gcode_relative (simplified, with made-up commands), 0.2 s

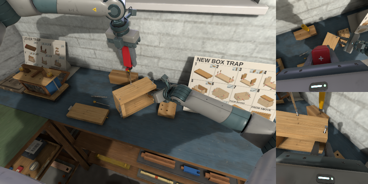R 694 -48 67, 53 61 -59, 76 -66 0, 19. L 656 55 276, 24 -3 -97, -16 -99 -1, 42. Base. Camera 131 -166 636, 67 24 -70, 30 -95 -4

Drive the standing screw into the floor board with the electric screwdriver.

T1 G91 G1 X0.0 Y0.0 Z0.0 A0.0 B0.0 C0.0 S0.0
T2 G91 G1 X0.1 Y0.1 Z-0.8 A0.0 B0.0 C0.0 S32.7
